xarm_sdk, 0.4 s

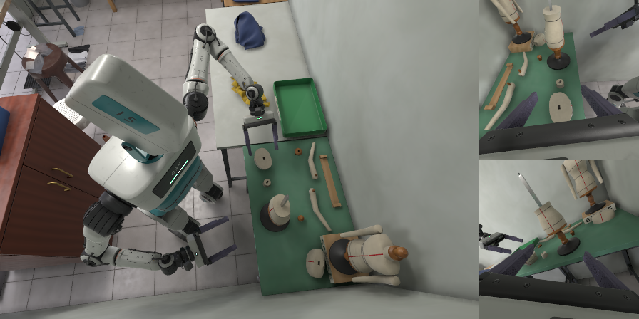R 375 -63 919, 52 84 -18, 57 -50 -65, 128. L 313 325 957, 50 -51 -70, -71 -70 0, 112. Base. Camera 487 -127 1950, -22 33 -92, 85 52 -2
right.set_servo_cartesian([375.3, -63.0, 919.1, -105.7, -47.2, -20.0])
right.set_gripper_position(850)
left.set_servo_cartesian([313.4, 325.4, 956.6, 179.6, -45.6, -45.2])
left.set_gripper_position(746)
base.move(0.0, 0.0, 0.0)

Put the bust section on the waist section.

right.set_servo_cartesian([375.4, -62.9, 919.3, -105.7, -47.3, -20.1])
left.set_servo_cartesian([279.2, 364.4, 888.3, 180.1, -45.3, -43.1])
